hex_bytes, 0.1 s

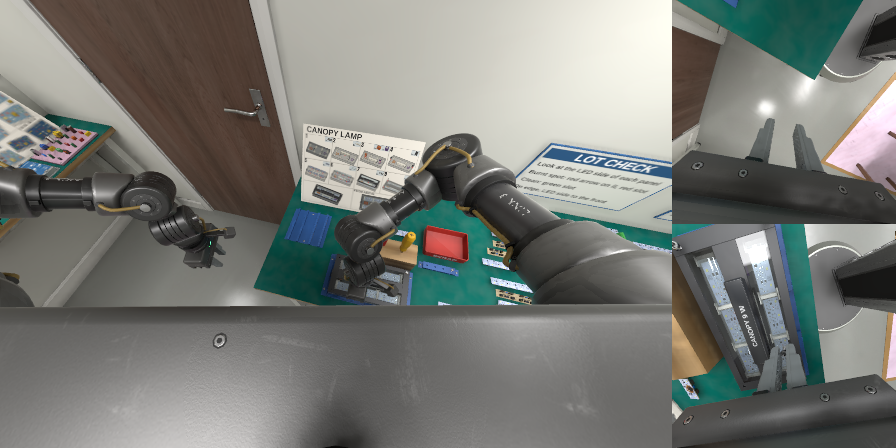R 63 692 160, 0 100 0, -25 0 -97, 8. L -351 640 235, 0 100 0, 1 0 -100, 27. Base. Camera 782, 0 88 48, 100 0 0

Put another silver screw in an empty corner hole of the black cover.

6EC82A802800800800FFF800800800800800800C0F800800800
